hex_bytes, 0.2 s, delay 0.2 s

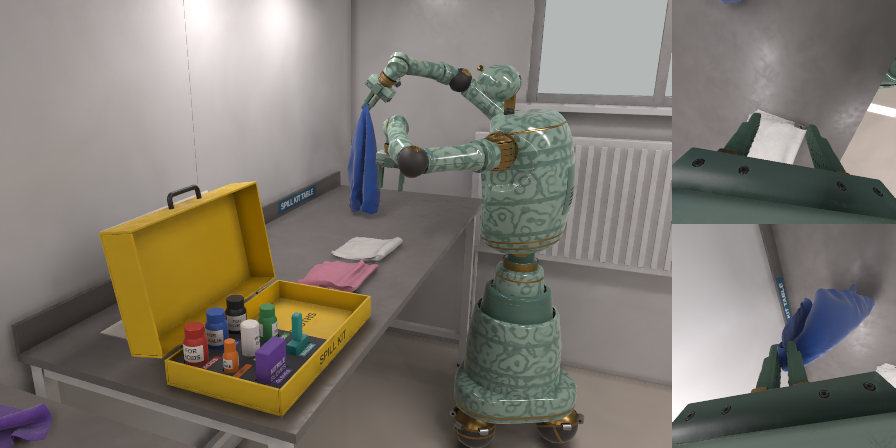R 117 238 2315, -56 79 26, 71 62 -35, 10. L 190 483 2013, -6 100 4, 90 7 -42, 63. Base. Camera 667, 0 30 96, 100 1 0

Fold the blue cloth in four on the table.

800800800800800800F3E8008008008008008006CD800800800
